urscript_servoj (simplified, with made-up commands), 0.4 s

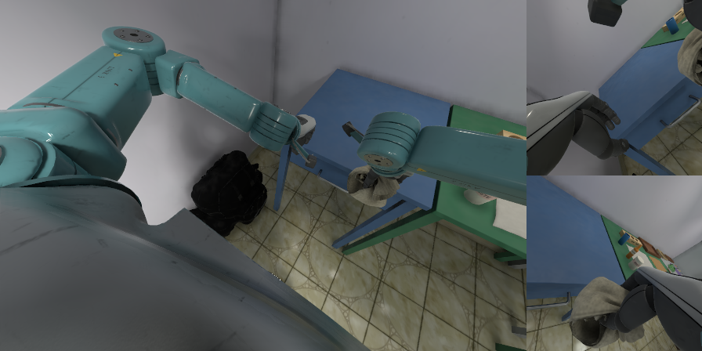R joints 103 13 -103 102 -118 103 -47, 511 -75 209, 0 0 -100, 71 -70 0, 9, tips 14 26 125, 20 49 125, 4 51 125. L joints 97 45 -102 130 28 -81 95, 509 146 218, 21 0 -98, -98 0 -21, 29, tips 15 -25 124, 21 -69 125, 4 -69 125. Torso joints 226. Base. Camera 158 39 606, 44 30 -84, 57 -82 0
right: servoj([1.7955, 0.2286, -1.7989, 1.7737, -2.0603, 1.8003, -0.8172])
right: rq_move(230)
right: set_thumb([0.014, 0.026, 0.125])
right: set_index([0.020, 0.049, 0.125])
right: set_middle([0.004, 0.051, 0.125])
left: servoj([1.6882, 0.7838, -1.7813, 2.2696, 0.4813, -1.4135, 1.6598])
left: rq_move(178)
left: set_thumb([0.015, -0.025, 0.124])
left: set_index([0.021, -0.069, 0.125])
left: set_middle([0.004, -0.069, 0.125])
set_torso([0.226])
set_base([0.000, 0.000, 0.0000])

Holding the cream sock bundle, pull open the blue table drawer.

right: servoj([1.7958, 0.2282, -1.7985, 1.7723, -2.0600, 1.7997, -0.8190])
right: rq_move(255)
right: set_thumb([0.016, 0.045, 0.120])
right: set_index([0.020, 0.038, 0.120])
right: set_middle([0.004, 0.046, 0.124])
left: servoj([1.6887, 0.7840, -1.7809, 2.2682, 0.4834, -1.4124, 1.6585])
left: rq_move(177)
left: set_thumb([0.015, -0.024, 0.124])
left: set_index([0.021, -0.070, 0.125])
left: set_middle([0.004, -0.068, 0.125])
set_base([-0.023, 0.000, 0.0116])
